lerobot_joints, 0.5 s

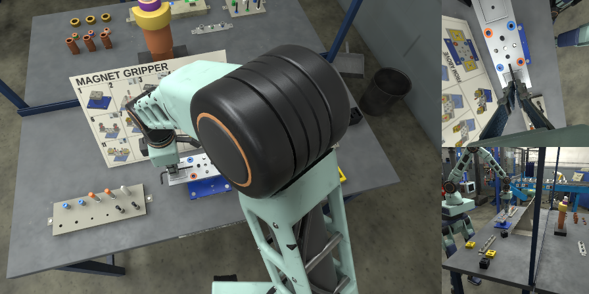R joints -32 29 8 112 -6 39 120, 383 283 115, 0 0 -100, -97 -24 0, 5. Torso joints 431. Base. Camera 87 145 824, 46 1 -89, 1 -100 0
{"j1.pos": -31.8, "j2.pos": 29.2, "j3.pos": 8.4, "j4.pos": 111.7, "j5.pos": -6.3, "j6.pos": 39.5, "j7.pos": 120.3, "grip.pos": 3, "t1.pos": 430.7, "forward.pos": 0.0, "left.pos": 0.0, "turn_left.pos": 0.0}

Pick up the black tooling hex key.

{"j1.pos": -31.8, "j2.pos": 29.2, "j3.pos": 8.5, "j4.pos": 111.7, "j5.pos": -6.4, "j6.pos": 39.5, "j7.pos": 120.0, "grip.pos": 12, "t1.pos": 430.7, "forward.pos": 0.0, "left.pos": 0.0, "turn_left.pos": 0.0}
